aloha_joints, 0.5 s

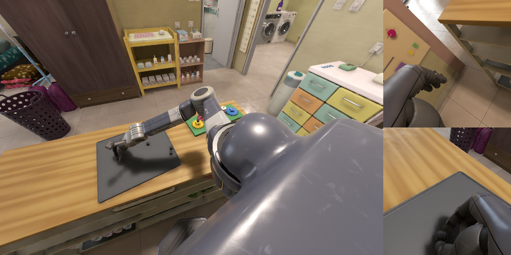R joints 37 77 -111 82 55 -27 72, 577 -65 831, -3 43 -90, 100 7 0, 4, tips 15 34 124, 15 61 125, 7 45 63, -10 43 56, -22 42 51. L joints 107 4 -62 127 12 -92 -10, 331 410 875, 0 0 -100, -87 -50 0, 96, tips 15 12 123, 21 -106 124, 4 -106 125, -13 -107 122, -28 -104 102. Torso joints 561. Base. Head -50 48. Camera 84 -60 1421, 43 -51 -74, -76 -65 0
[1.875, 0.064, -1.077, 2.209, 0.206, -1.603, -0.182, 1.00, 0.015, 0.012, 0.123, 0.021, -0.106, 0.124, 0.004, -0.106, 0.125, -0.013, -0.107, 0.122, -0.028, -0.104, 0.102, 0.643, 1.352, -1.940, 1.433, 0.961, -0.473, 1.259, 0.05, 0.015, 0.034, 0.124, 0.015, 0.061, 0.125, 0.007, 0.045, 0.063, -0.010, 0.043, 0.056, -0.022, 0.042, 0.051, 0.561, 0.000, 0.000, 0.000, -0.865, 0.835]

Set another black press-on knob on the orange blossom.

[1.872, 0.071, -1.077, 2.212, 0.209, -1.607, -0.175, 1.00, 0.015, 0.012, 0.123, 0.021, -0.106, 0.124, 0.004, -0.106, 0.125, -0.013, -0.107, 0.122, -0.028, -0.104, 0.102, 0.681, 1.326, -1.989, 1.389, 1.115, -0.301, 1.150, 0.00, 0.016, 0.041, 0.122, 0.016, 0.054, 0.123, 0.006, 0.044, 0.063, -0.010, 0.043, 0.056, -0.021, 0.041, 0.051, 0.560, 0.000, 0.000, 0.000, -0.865, 0.835]
